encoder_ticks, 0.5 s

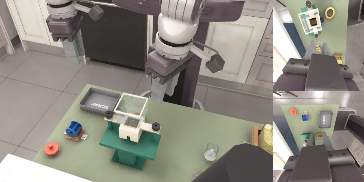R joints 3 13 34 98 6 36 72, 417 -193 245, -2 6 -100, -98 -18 1, 30. L joints -13 37 9 93 8 41 -107, 488 66 244, -1 -10 -100, -91 41 -3, 30. Torso joints 678. Base. Camera 902 146 647, -69 -24 -69, -32 95 -1
2079,2198,2436,3162,2114,2456,2869,30,1896,2472,2145,3102,2143,2512,829,30,678,0,0,2048

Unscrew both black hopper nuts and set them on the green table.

1950,2382,2364,2985,2149,2508,3470,30,1904,2565,2202,3045,2172,2415,221,30,678,0,0,2048
